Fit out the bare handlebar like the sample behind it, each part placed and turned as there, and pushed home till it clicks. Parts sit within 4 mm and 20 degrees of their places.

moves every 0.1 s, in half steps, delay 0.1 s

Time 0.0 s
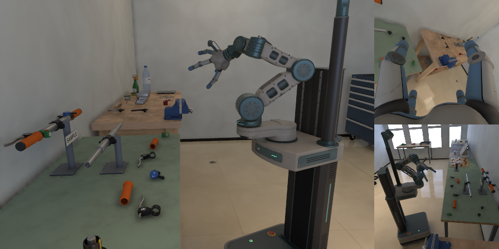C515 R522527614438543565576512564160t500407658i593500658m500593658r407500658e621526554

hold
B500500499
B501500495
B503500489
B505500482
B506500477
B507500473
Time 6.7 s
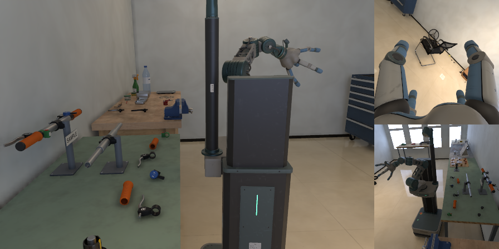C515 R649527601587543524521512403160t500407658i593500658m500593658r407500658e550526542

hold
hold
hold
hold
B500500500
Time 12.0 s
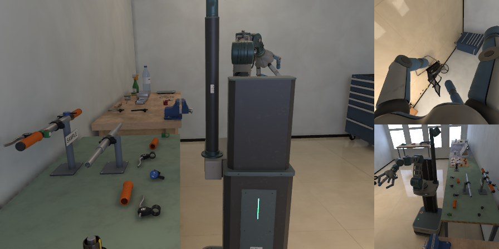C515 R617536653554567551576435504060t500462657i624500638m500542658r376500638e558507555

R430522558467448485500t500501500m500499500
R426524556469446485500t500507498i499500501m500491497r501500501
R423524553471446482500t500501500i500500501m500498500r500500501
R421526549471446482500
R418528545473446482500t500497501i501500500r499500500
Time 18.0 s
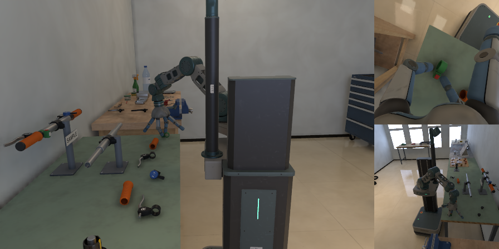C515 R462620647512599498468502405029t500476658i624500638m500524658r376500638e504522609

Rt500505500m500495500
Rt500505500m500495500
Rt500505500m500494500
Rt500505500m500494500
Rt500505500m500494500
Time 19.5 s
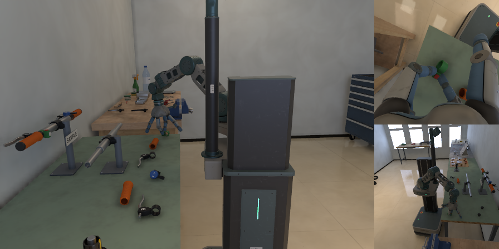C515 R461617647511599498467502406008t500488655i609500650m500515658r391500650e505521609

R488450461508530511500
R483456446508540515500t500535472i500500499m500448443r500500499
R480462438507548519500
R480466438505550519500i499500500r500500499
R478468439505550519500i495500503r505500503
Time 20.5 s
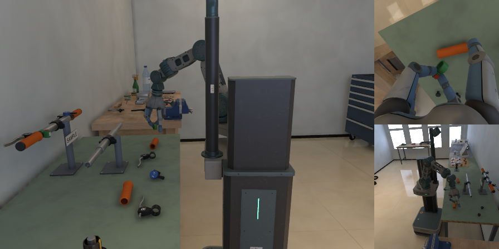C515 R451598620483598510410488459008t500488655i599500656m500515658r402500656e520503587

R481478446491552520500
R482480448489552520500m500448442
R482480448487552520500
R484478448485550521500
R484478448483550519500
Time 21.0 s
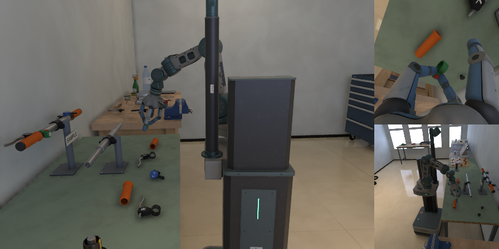C515 R445593606470594513405468507008t500488655i599500656m500515658r403500656e527500577

R482480448481550519500
R480480449481552519500
R482480448478550518500e511498466
R481480446476550516500t500534473m500448441e509500468
R481480444474550516500e508500472
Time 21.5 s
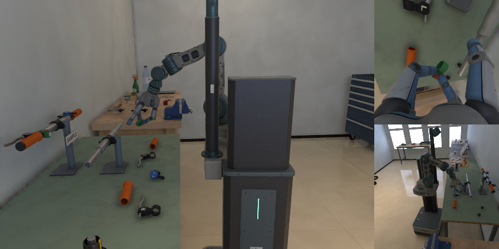C515 R440587592459590513427459554008t500488655i599500656m500515658r403500656e531500569

R481480446474550516500e508500476
R481480444472548515500
R479478443470548515500
R476478441470548513500
R476478439469548511500
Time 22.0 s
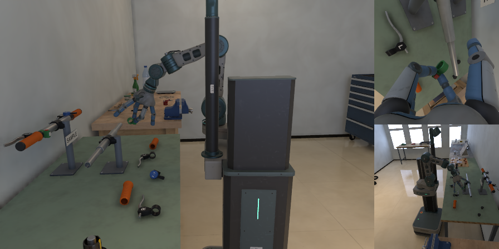C515 R434582577452587511466470589008t500488655i599500656m500515657r403500656e532500563

R476476435467546509500
R477476433467546509500
R475474429467546509500t500534474m500447440
R472474427467542507500
R476478437472534504500
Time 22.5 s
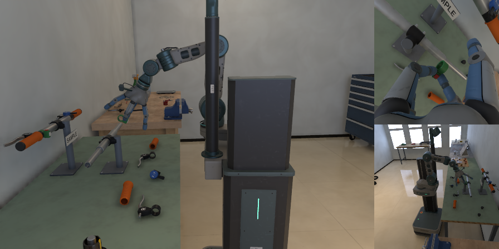C515 R427575558448585506509498600008t500488655i599500656m500515657r403500656e530500556

R482484452480524503500
R492490473488512502500
R496496490496504501500
hold
hold
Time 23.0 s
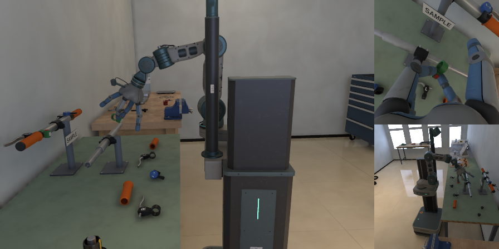C515 R423572550448585503524511597008t500488655i599500656m500515657r403500656e527500553

hold
R502500502m500447439 B494500501
B483500504
B472500507
B462500510
B453499511
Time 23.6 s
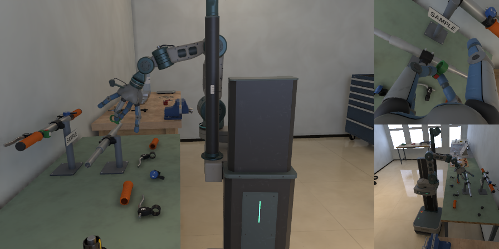C515 R423572542448585503523511597008t500488655i599500656m500515657r403500656e527500546

R500500498500502500500 B445499512
B440499512
B438499513
Rt500533475m500447438 B437499514
B438499513
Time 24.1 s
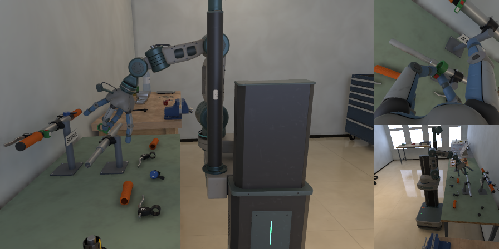C515 R421572504448585501519511598008t500488655i599500656m500515657r403500656e525500513

B441499512
B446499511
B454500509
B464500507
B474500506
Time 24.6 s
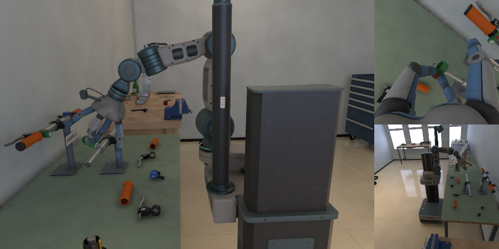C515 R421572466448585498514510598008t500488655i599500656m500515657r403500656e524500480

B485500504
hold
hold
Rt500533476m500447437
hold
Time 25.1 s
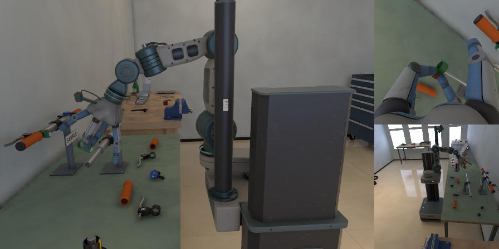C515 R421572457448585498513511599008t500488655i599500656m500515657r403500656e524500472

hold
hold
R502526500504498500500
R504554498510496498500
R502576502516494495500
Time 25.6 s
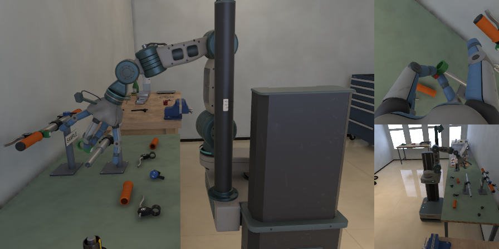C515 R421574457448585498513510599008t500487656i599500656m500514657r403500656e524500472

R502584508520492495500
R503572518518492495500
R503550526512496498500
R503524520m500447436
hold
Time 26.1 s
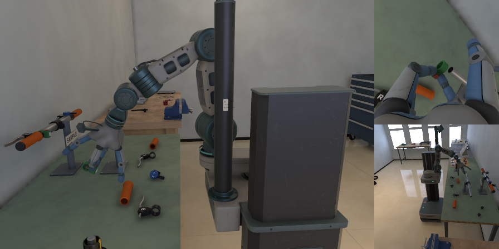C515 R422593461451587508507495600008t500487656i598500656m500514657r403500656e515500468

hold
hold
R500500500
R494500506500498500500
R485502515498498498500
R483502521496498498500
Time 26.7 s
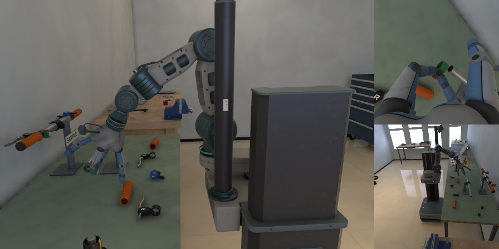C515 R422594462451587508507495600008t500487656i598500656m500514657r403500656e514500469

R489500522
R497500518
R498502512
R498504508
R500500506
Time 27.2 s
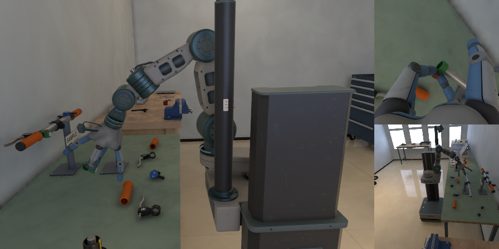C515 R419594466452587506505496600008t500487656i598500656m500514657r403500656e512500471

R500498504
hold
hold
R501498514494500496500
R499498528490498490500
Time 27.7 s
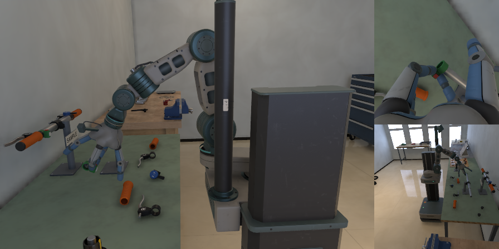C515 R419594467452587506506496600008t500486656i598500656m500513657r403500656e512500472

R498496544491500484500
R496496552497502480500
R496496554501502476500
R496494552501502476500
R496496550501502476500
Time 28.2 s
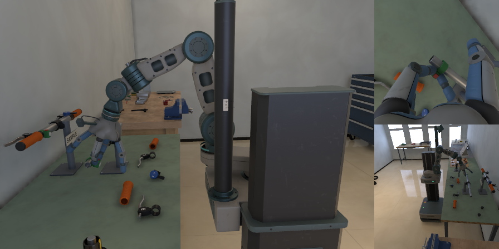C515 R419593478465594502505500600008t500486656i598500656m500513657r403500656e507501477

R496496548501500476500
R498496548501500474500
R498496550501502474500
R498496550501502474500
R498496548501502476500
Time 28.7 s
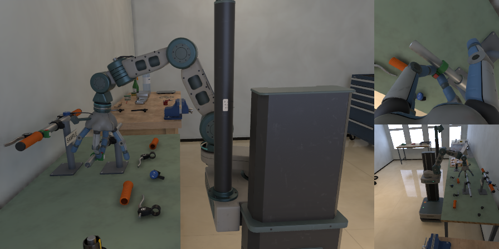C515 R418592491487599502505499600008t500486656i598500656m500513657r403500656e495506482

R498496546501502480500
R500498542501502486500
R502498540502502492500
R504500538
R503500536t500536474m500450439
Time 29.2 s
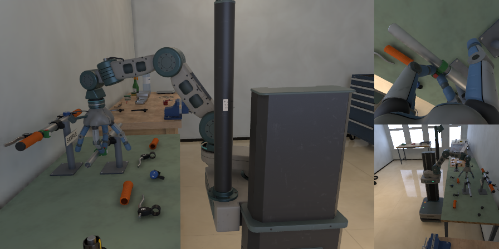C515 R417591500503600502505498600008t500485657i598500656m500512656r403500656e485512487

R503500532t500541467m500453448
hold
R505502516
Rt500533477m500460463
R503502530t500512494m500484490
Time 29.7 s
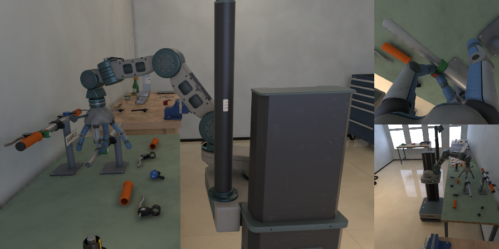C515 R417591503503600502504498600008t500483657i598500656m500511656r403500656e484513488

R504502542t500499500m500501500
R504504550502504506500t500500499m500503500
R504508550502504512500t500505498
R506512546501504520500
R506516542501504526500t500519495
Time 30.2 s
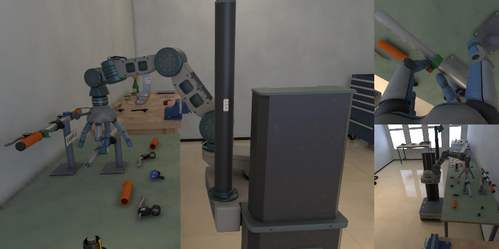C515 R417590508500600501504499600028t500464662i598500656m500511655r403500656e486512491

R506516538501506528500t500525493
R505516534503506526500t500532490
R501514532504506506500t500536488
R497510534505506486500t500540485
R493508534507506474500t500543483
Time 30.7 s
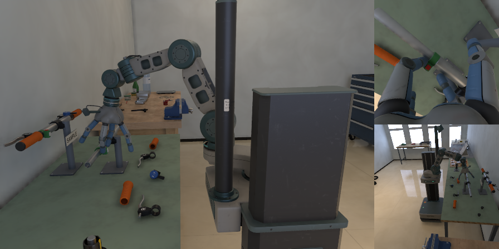C515 R418591509481598499503501600035t500459663i598500656m500513655r403500656e496507493

R495506536507508474500t500546481
R497506538505508484500t500547479
Rt500546478
Rt500545477
R502506544t500545476
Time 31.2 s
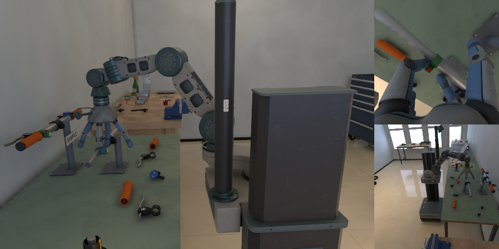C515 R417591508499600500502500600029t500464662i598500656m500513655r403500656e487512492

R502504542
R503504528506508500500
R502502514506508496500
R498496508506508490500
R496490508505506484500
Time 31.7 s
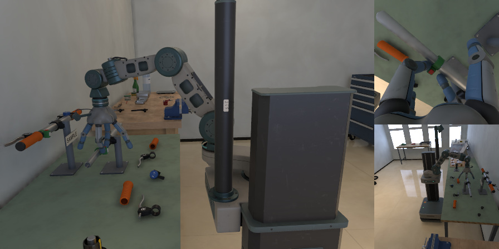C515 R417592506501600501503499600021t500473659i598500656m500513655r403500656e486512491

R496490508
R498490506502504498500m500499500
R500488510
R499490514
hold
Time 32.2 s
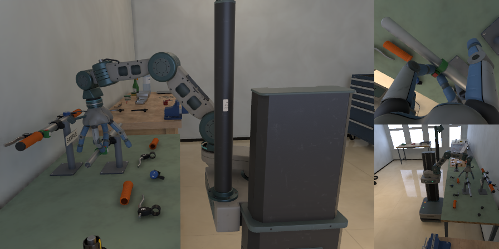C515 R417591503510600502505497600012t500483656i598500656m500514656r403500656e481516488

R499492516t500526483m500498500
hold
Rt500518489i525500483m500491496r474500483
R499490514t500522486i520500487m500469478r479500487
R498490510t500532475i509500494m500454456r490500494
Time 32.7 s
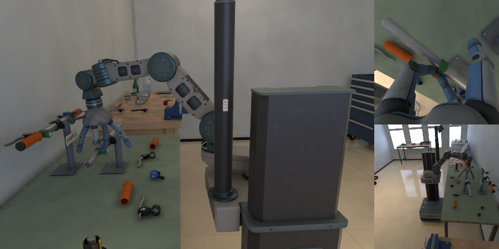C515 R417591503510599502505497600011t500484656i604500653m500514657r397500653e481516487

Rt500537470i496500503m500452448r506500504
R498490504i493500505m500454450r507500505
R498490502i493500505r507500505
R498488496500500502500i493500504r507500504
R496486492i494500504r507500504
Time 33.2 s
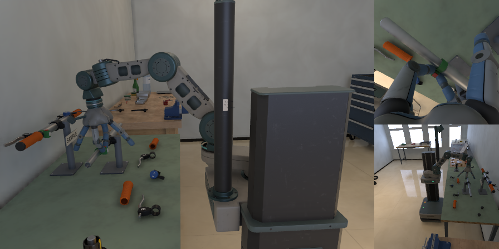C515 R417591503510600502506497600008t500483656i610500649m500510655r391500649e481516487

R496486490i495500503r506500503
R496486490i495500503r506500503
R496486490i498500501r506500503
hold
Ri499500500
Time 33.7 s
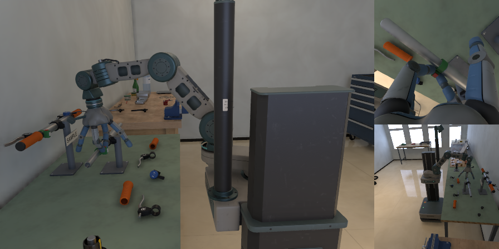C515 R417591503510599502506497600008t500483656i602500654m500511656r400500655e480516487

Rt500529480m500461465
R498492494500498502500t500511494m500484490r499500500
R500498498500498500500t500499500i501500500m500501500
R500498500t500497500m500503500
R500500502t500495500m500504500
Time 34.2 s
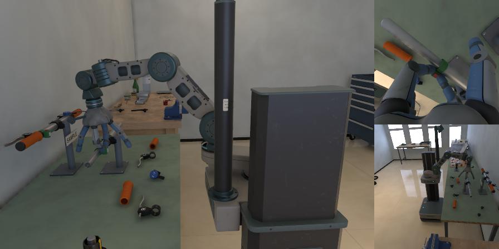C515 R417591503510599502505497600011t500483656i602500654m500513656r401500656e480516487

R500500500t500492501i510500493m500510500r488500493
Rt500495501i516500489m500511500r482500489
R500496500t500495501i516500488m500513501r482500488
R500476502500500508500t500486501i512500491m500518501r486500489
R500456502501500514500i507500494m500514501r493500494
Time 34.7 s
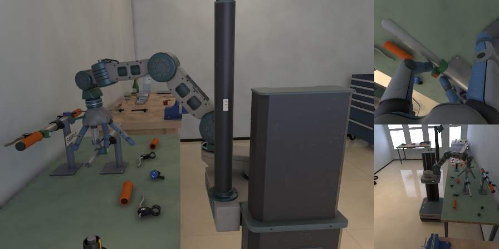C515 R417591503510599502505497600031t500475657i616500645m500525656r386500646e480516487

R512448504501500520500i504500496r495500495
R524454509503500522500i502500498r497500497
R549470526507498528500
R572488545511498536500i501500499
R583506565514498539500r499500499
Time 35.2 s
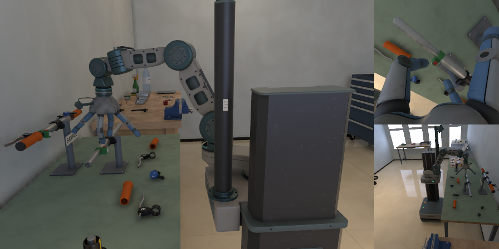C515 R422581506491599506505495600058t500461658i623500639m500539658r377500639e497505487

R583522577516498537500
R578534587513498529500
R574542591509498522500
R566548597504498508500
R556552600500498496500
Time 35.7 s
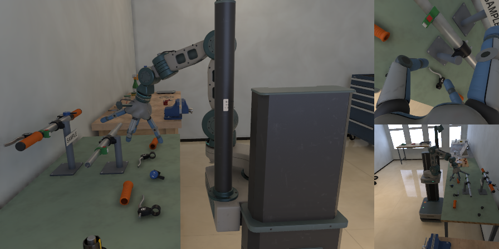C515 R442586527461591517506484599058t500461658i624500638m500539658r376500638e529500491

R544556600493498480500
R532558599489498470500
R514560590489498464500
R497558574489498464500
R482548553491500470500
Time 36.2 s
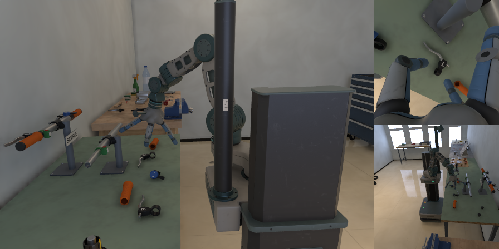C515 R453601552478597510501490599059t500461658i624500638m500539658r376500638e518503509

R471536533493500476500
R467526517493500482500
R466520509495500486500
R480512505
R494504500500500498500
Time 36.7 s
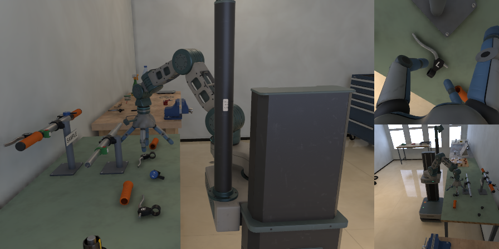C515 R447611561499600502500498600059t500461658i624500638m500539658r376500638e499514521

hold
hold
R500514500502504500500t500506500m500495500
R504528498502508500500
R504536498t500506500m500495500
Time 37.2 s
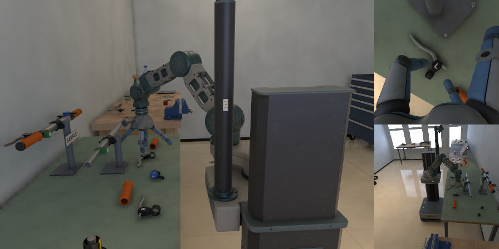C515 R446613561500600502501498600056t500463658i624500638m500538658r376500638e498516521

R502532500500504500500t500506500m500495500
R502530502t500506500m500495500
R500528502t500506500m500495500
R500516500t500506500m500495500
Rt500506500m500495500
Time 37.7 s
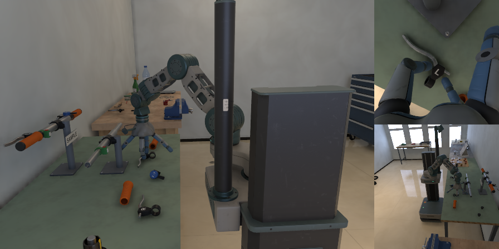C515 R446621561501600502504498600038t500473658i624500638m500530658r376500638e495518523

Rt500506500m500495500
Rt500506500m500495500
Rt500502499m500499499
Rt500516491i497500503m500475487r503500503
Rt500530479i493500506m500455467r505500504
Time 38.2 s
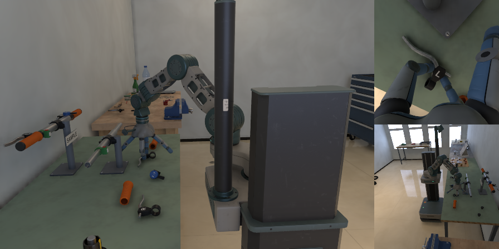C515 R446622561501600502504498600028t500479658i624500638m500526658r376500638e495518523

Rt500539469m500445449r507500506
Rt500537471i493500505r507500505
Rt500535473i493500505r507500505
R502496500i493500505m500445448r507500505
R508480500i493500505r507500505
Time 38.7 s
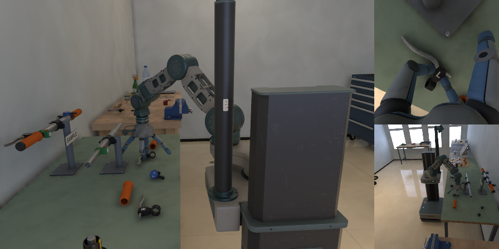C515 R446622561501600502504498600023t500483655i615500645m500525657r385500645e495519523

R516460499i493500505r507500505
R526442497500500502500i493500504r507500504
R532430489500500504500i493500504r507500504
R531416473500500508500i493500504r508500504
R528408455498502510500i493500503
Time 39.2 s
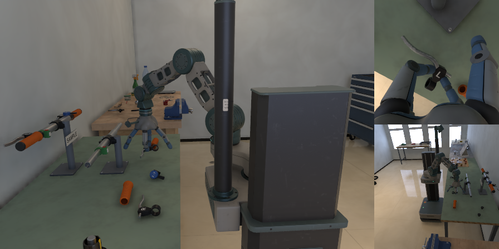C515 R451611560499600503504497600023t500483655i605500652m500525657r395500652e503512519

R517410435496502510500r505500503
R505418424496502510500
R492428412498500512500
R486436404498500512500
R480444401497502514500e536488439
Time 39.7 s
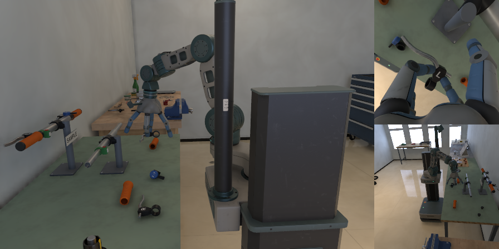C515 R454588543488599502506498600023t500483655i598500655m500525657r402500656e519501504

R474452401497502514500
R468458399497502514500
R466462397497502514500
R462468397497500514500t500534474i500500501m500445447r501500500
R460474398499500514500
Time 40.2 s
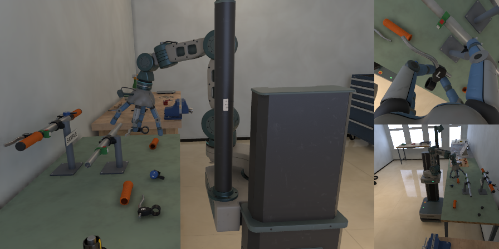C515 R446576516475597501508501600023t500483655i598500655m500525657r402500656e528499489

R456480398499502516500
R454484398497502516500
R452490400497500516500
R448496400497500514500
R446504402499502514500
